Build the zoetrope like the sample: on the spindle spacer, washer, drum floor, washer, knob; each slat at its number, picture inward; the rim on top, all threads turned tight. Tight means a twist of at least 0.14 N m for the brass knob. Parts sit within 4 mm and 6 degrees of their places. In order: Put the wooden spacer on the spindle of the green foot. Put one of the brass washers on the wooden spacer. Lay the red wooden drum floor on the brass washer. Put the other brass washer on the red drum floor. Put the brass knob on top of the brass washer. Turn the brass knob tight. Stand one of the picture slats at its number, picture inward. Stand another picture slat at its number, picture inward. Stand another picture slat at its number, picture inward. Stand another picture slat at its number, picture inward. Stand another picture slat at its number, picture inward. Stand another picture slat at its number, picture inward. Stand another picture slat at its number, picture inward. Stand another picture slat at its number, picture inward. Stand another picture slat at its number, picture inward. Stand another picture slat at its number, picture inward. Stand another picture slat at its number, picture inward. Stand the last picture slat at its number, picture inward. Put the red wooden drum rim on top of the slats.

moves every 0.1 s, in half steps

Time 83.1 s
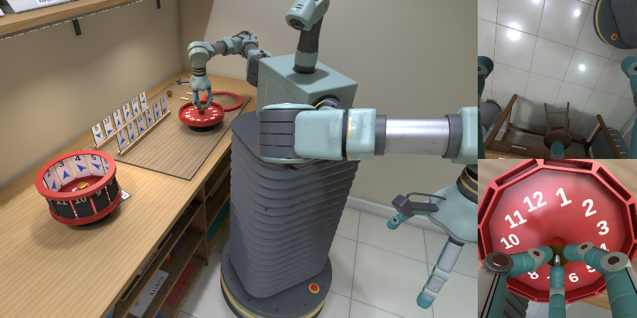C538 R463662561500600500549500587017t500485645i515508646m485508646e513607611 L584605325500600500457500590142t500582647i571459647m429459647e524564355

R502486500t500493500i503502499m497502499e492504497
R500472502t500488501i508505501m492505501e494502499
R493456513t500488501i509506501m491506501e492496497
R483446528500498500500e494488499
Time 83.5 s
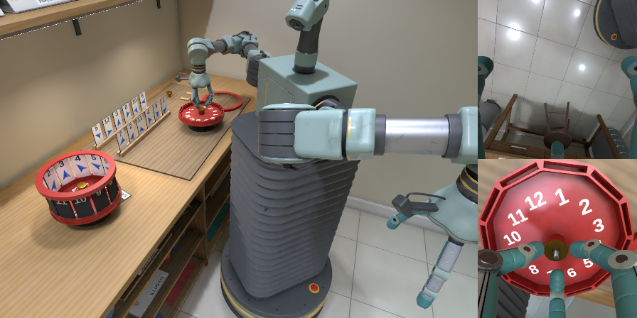C538 R462658562500600500549500587036t500474646i522513646m478513646e513607611 L584605325500600500457500590142t500582647i571459647m429459647e524564355

R465454554e500484500
R447468579500494500500e500482500
R427482605500492500500e496480500
R415492624500492500500e488482501
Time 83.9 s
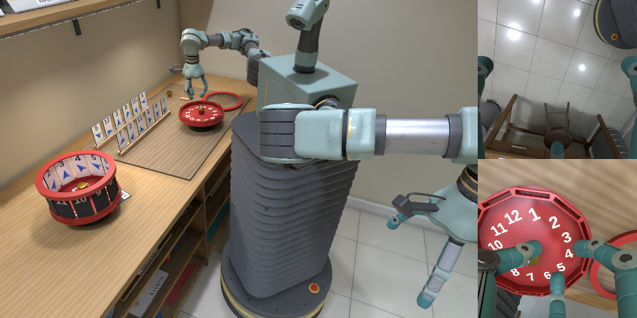C538 R455654572501600500547500588040t500472646i524514646m476514646e513605611 L584605325500600500457500590142t500582647i571459647m429459647e524564355

R408498635502492502500e475482494
R407504639502490502500e463484493
R405514639502490502500e451490491
R405524639502490502500
